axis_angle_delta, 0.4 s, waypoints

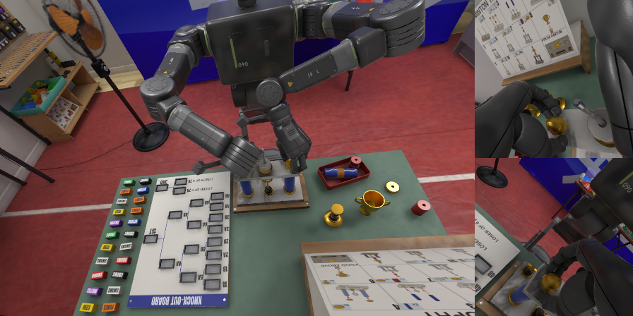R 450 -72 1067, 0 0 -100, -99 -17 0, 30, tips 15 24 124, 24 70 125, 7 69 125, -10 40 66, -21 39 60. L 450 77 1066, 0 0 -100, -87 -50 0, 31, tips 15 -24 124, 24 -70 126, 6 -69 125, -10 -40 66, -21 -39 60. Base. Camera 831 22 1641, -59 -15 -80, 0 98 -18

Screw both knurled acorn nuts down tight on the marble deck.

right position: 0.0 -0.1 0.1; rotation: -0.01 0.02 -1.00 7.0; gripper: 2.2; thumb: -0.1 0.3 0.0; index: -0.1 -0.4 0.0; middle: -0.1 -0.3 0.0; ring: 0.0 0.0 0.0; little: 0.0 0.0 0.0
left position: 0.0 0.0 0.0; rotation: 0.00 0.02 -1.00 6.6; gripper: 0.9; thumb: 0.0 -0.3 0.0; index: -0.1 0.7 -0.1; middle: 0.1 0.4 -0.1; ring: 0.0 0.0 0.0; little: 0.0 0.0 -0.1
base: 0.1 0.0 0.0
